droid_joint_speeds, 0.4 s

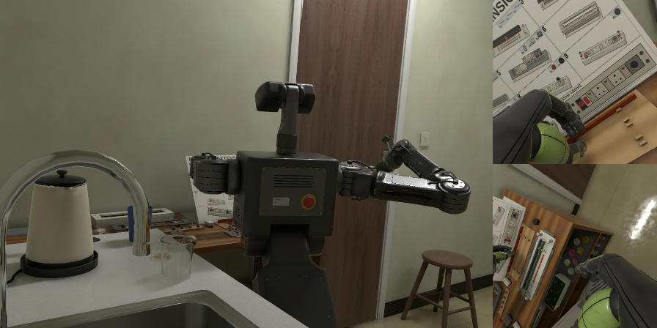R joints 97 126 -73 130 -46 79 -93, 239 -333 242, 14 95 -29, 50 -32 -81, 96, tips 15 -12 123, 21 106 124, 4 106 125, -13 107 122, -28 104 102. L joints 86 1 -93 81 43 -94 99, 553 -51 65, 12 5 -99, -94 -32 -13, 8, tips 14 -35 124, 23 -58 125, 6 -59 125, -10 -41 62, -22 -40 56. Torso joints 351. Base. Camera -1381 457 534, 96 -23 -14, -22 -97 6

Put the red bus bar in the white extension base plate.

[0.00, 0.00, 0.01, 0.00, 0.00, 0.00, 0.01, 0.00, 0.000, 0.000, 0.000, 0.000, 0.000, 0.000, 0.000, 0.000, 0.000, 0.000, 0.000, 0.000, 0.000, 0.000, 0.000, -0.05, -0.01, -0.11, -0.22, -0.13, 0.20, -0.01, 0.91, 0.000, 0.000, 0.000, 0.000, 0.000, 0.000, 0.000, 0.000, 0.000, 0.000, -0.001, 0.005, 0.003, 0.001, 0.008, -0.002, 0.000, 0.000, 0.000]
